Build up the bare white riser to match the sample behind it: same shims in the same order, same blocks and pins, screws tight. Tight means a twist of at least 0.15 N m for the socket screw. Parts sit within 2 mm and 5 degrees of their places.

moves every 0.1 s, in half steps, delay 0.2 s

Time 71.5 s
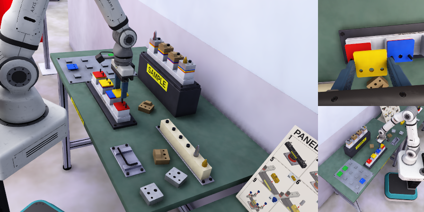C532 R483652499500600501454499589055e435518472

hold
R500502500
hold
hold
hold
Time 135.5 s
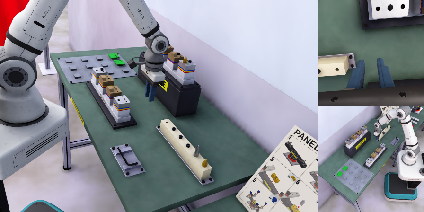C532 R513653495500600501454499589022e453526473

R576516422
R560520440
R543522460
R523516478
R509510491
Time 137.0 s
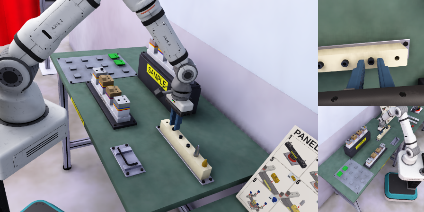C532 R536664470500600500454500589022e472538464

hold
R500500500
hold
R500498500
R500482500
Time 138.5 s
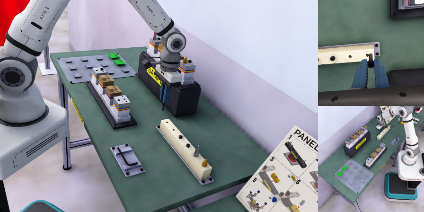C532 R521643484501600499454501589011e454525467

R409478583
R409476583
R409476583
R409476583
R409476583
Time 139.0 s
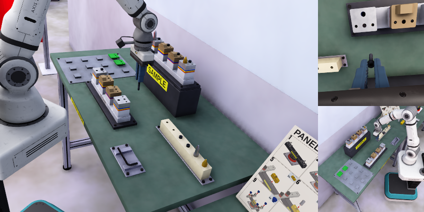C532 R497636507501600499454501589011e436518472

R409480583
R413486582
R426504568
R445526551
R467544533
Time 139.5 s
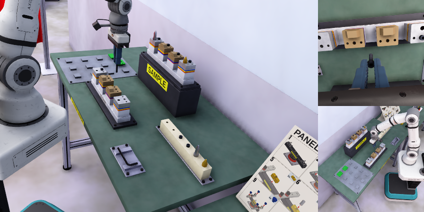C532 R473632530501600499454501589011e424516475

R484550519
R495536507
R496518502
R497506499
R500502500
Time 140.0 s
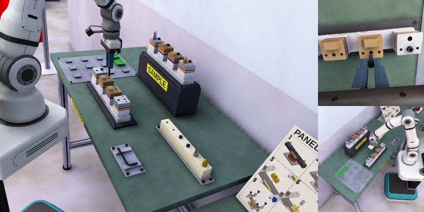C532 R466642536500600500454500589011e426518483

hold
hold
hold
R499508498
R499516498
R499524498
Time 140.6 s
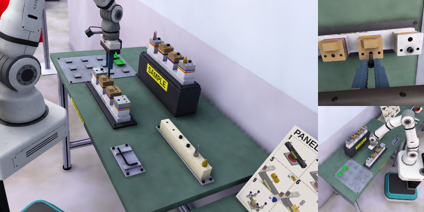C532 R466642536500600500454500589011e426518484

R497528499
R497530499
R500530500
R500522500
R500514500500500500510
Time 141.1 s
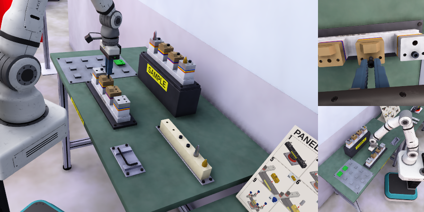C532 R466649536500600500454500589011e429520487

R500504500500500500505
R500500500
hold
hold
hold
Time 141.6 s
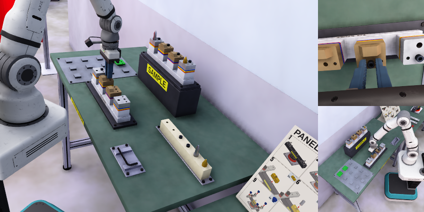C532 R466652536500600500454500589016e430521490

R498506492
R500510487
R513508496
R524504504
R516504515
R500502518
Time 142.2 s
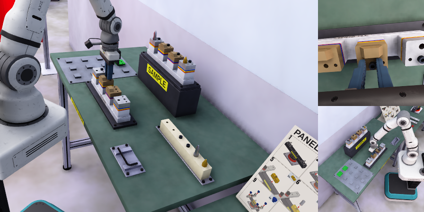C532 R466653535500600500454500589018e431522490

R481500507
R472498491
R481498483
R500498482
R519500493
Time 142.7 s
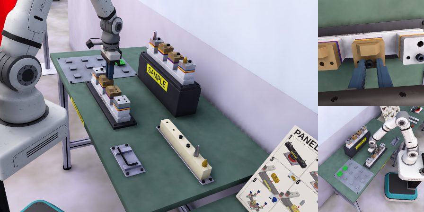C532 R466654536500600499454501589018e431522491

R528500507
R519500516
R500500518
R481498507
R472498491
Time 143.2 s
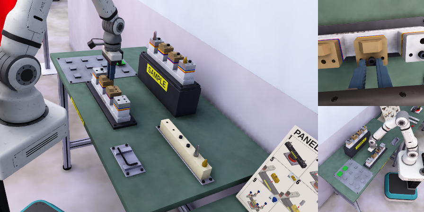C532 R468654537500600500454500589016e433523491

R481498483
R500498482
R519500493
R528500507
R519500516
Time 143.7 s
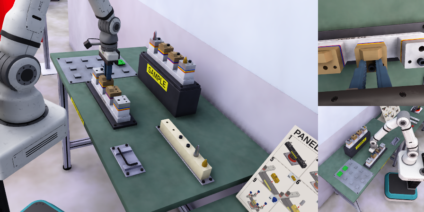C532 R465654535500600500454500589018e431522490

R500500518
R481500507
R472498493
R481498484
R500498482
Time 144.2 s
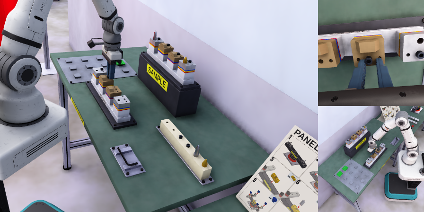C532 R467654537500600499454500589018e432523492

R519500493
R528500507
R519500516
R500500518
R479500508
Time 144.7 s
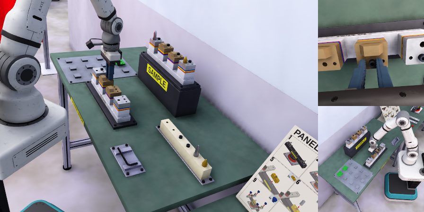C532 R468654536500600500454500589018e432522491

R472500491
R481498483
R500498482
R519500493
R528500507
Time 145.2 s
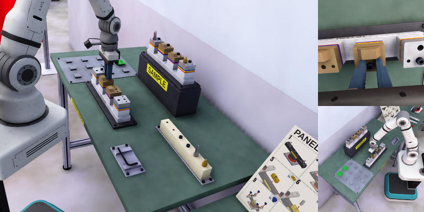C532 R465654535501600500454501589016e430522490

R519500516
R500500518
R481500507
R472500493
R481498484
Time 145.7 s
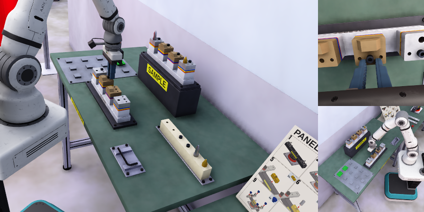C532 R468654538500600500454500589017e432523492

R499498480
R518500491
R528500507
R519500516
R500500518
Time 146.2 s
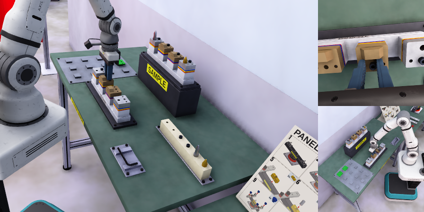C532 R466654535500600500454500589018e431522490

R479500508
R471500496
R476498496
hold
hold
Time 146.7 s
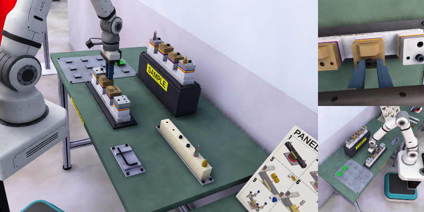C532 R466654536500600499454501589018e431522491

hold
R502498495
R511498486
R522498494
R528500507
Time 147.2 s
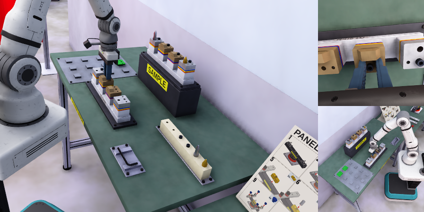C532 R465654535500600499454501589016e430522490

R519500516
R500500518
R481500507
R472500493
R480498492
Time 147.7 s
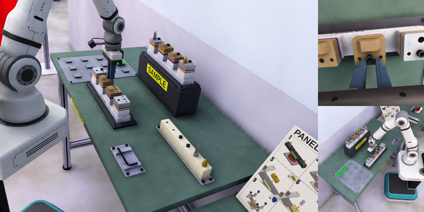C532 R468654538499600500454500589018e432523492

R496496495
R505498497
hold
R500500500
hold
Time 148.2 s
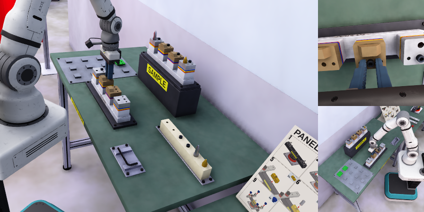C532 R466653536500600500454500589016e431522491

hold
hold
R502482499
R505464496
R515460484
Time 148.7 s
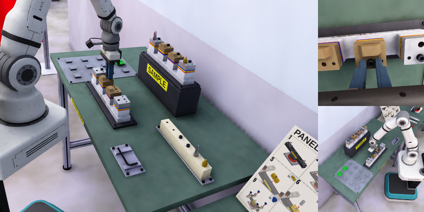C532 R466653536500600500454500589016e431522491

R529468468500500500506
R555486447
R574502427
R584512416
R588514411
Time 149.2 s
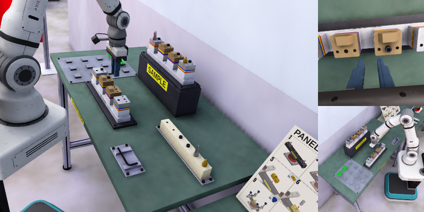C532 R476646527500600500454500589022e430519483

R590514410
R592514410
R592514410
R590514410
R590514410
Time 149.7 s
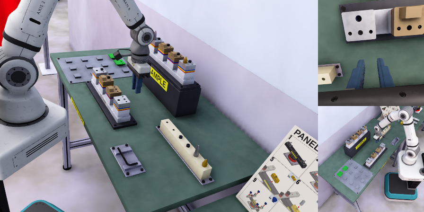C532 R499649503499600500454499589022e442521476

R590514410
R592514410
R592514410
R589516413
R583518418
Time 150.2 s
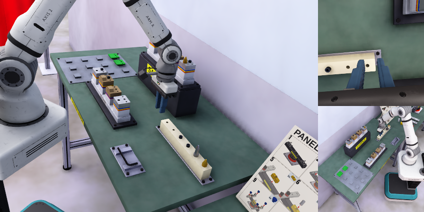C532 R524653478500600500454500589022e458528467

R566520435
R546522453
R526518476
R511512490
hold
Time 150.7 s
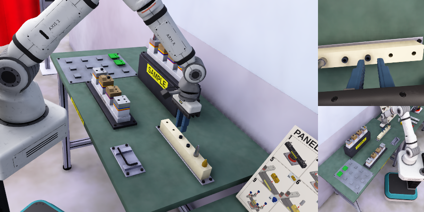C532 R541658460500600500454500589022e471537458

R500502500
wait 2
R500500500
hold
R500502500
R500512500
R500522500
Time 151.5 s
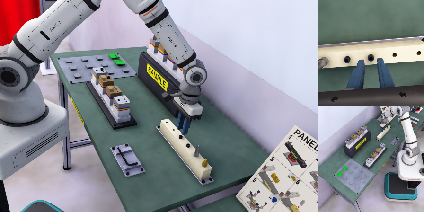C532 R542659459500600500454500589022e473538458

R500526500
R500524500
R499518498
R499512498500500500478
hold
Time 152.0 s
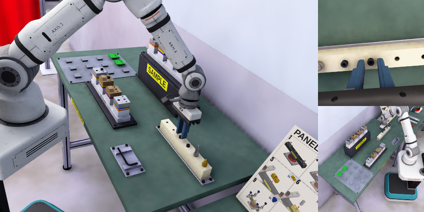C532 R542665459500600500454500589022e476541458

hold
hold
hold
hold
R500496500
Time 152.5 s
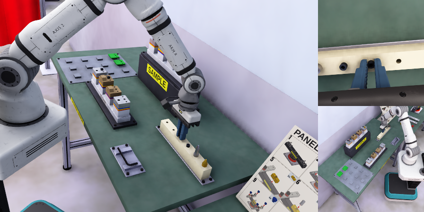C532 R542666459500600500454500589012e476542458

R500484500
R500464500
R500436500
R499416503
R487422511
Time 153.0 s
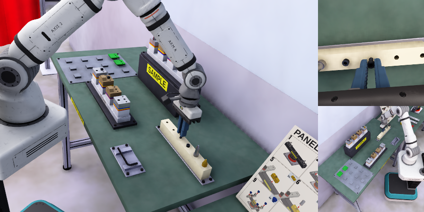C532 R542661459500600500454500589012e474540458

R472440525
R450460544
R431470560
R417476568
R413476573
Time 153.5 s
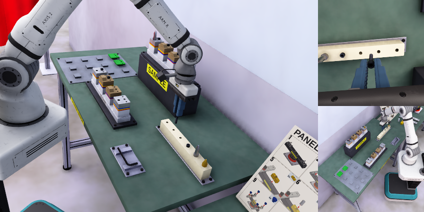C532 R534644467500600500454501589012e462530460

R412476575
R410476576
R410478576
R410478576
R410476576
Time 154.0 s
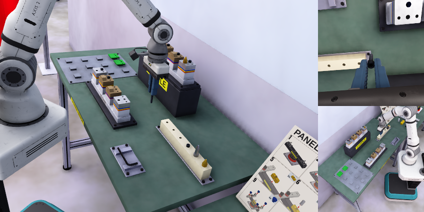C532 R510638487501600499454501589012e443520466

R412478575
R413482573
R417490568
R434512556
R453534540
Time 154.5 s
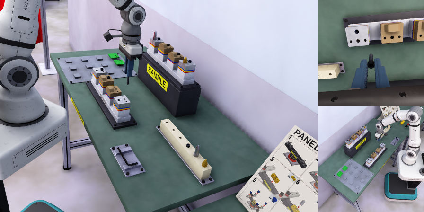C532 R486632508501600499454501589012e426515469

R473548526
R486546513
R495532504
R498518501
hold
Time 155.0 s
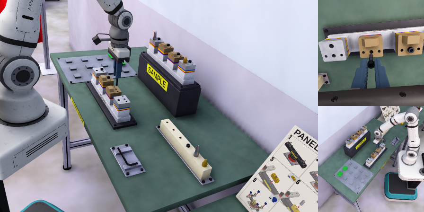C532 R476642516500600500454500589012e427516474

hold
hold
hold
R500508500
R499518498
R499524498
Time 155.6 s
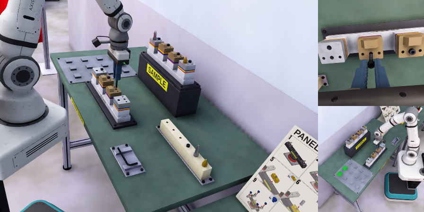C532 R476643516500600500454500589012e428517475

R500528500
R500532500
R500532500
R499522498
R499512498500500500510
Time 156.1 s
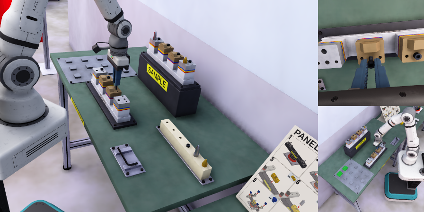C532 R476650516500600500454500589012e432519479

R500506500500500500504
hold
hold
hold
hold
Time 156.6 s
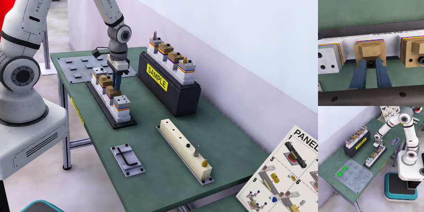C532 R476654516500600500454500589016e435520481

R498504492
R498508487
R511506495
R524504504500500500500
R519504516
R500502518
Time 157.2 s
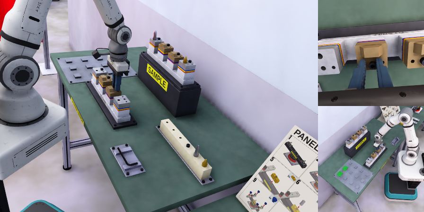C532 R477655515500600500454500589018e435520481

R481500507
R472498491
R479498484
R499498483
R519500493
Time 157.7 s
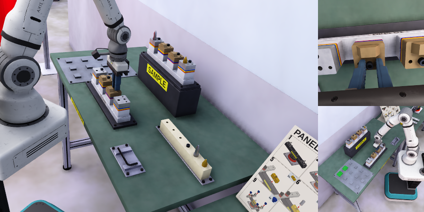C532 R475655516500600500454500589017e435520482

R528500507
R519500516
R502500519
R481500507
R472500493
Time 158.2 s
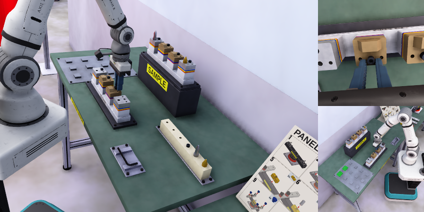C532 R479655517500600500454500589016e437521482

R479498484
R499498483
R519500493
R528500507
R519500516
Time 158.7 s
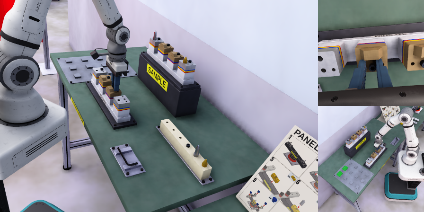C532 R476655515500600500454500589018e435520481

R501500520
R481500507
R472500493
R479500484
R498498481
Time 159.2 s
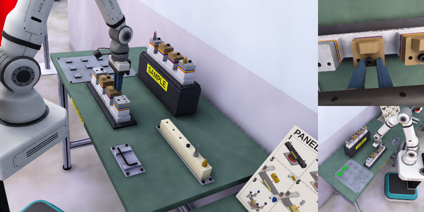C532 R477655517500600500454500589018e436521483

R519498493
R528500509
R519500517
R500498518
R481498507
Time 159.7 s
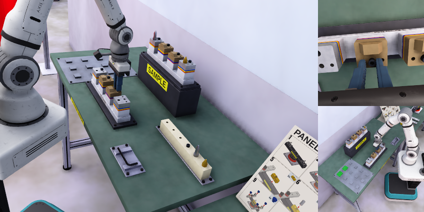C532 R478655516500600500454499589017e436521482

R472498491
R479498484
R499500483
R521500492
R528500507
